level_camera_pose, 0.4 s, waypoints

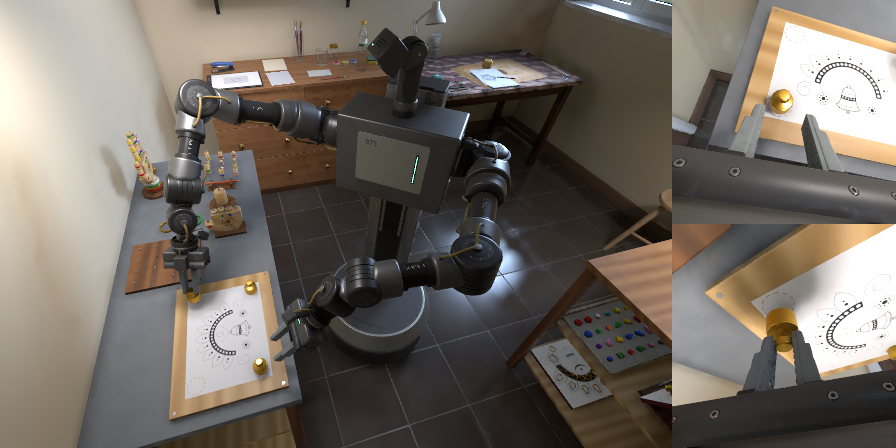R -399 807 553, 0 89 -45, 100 -1 0, 19. L -129 782 372, -67 71 -21, -30 0 95, 42. Base. Camera 883, 1 70 71, 100 -1 0
R400702388500589455600499500019 L468695343433571479470500595042 B500500500

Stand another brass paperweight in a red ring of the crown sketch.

R400704388500589455600500499000 L468695343433571478470501595042
